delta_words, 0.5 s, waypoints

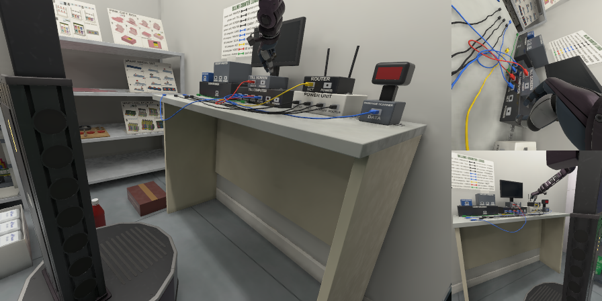R 157 -55 817, 42 87 25, -24 -16 96, 11, tips 13 23 104, 13 56 105, 6 36 62, -9 34 55, -18 33 50. Base. Camera 939, 2 31 95, 100 -6 0

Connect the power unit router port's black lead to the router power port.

R right 1 down 1 away 1 close 1t500500500i500500500m500500499l501500499 B551591456
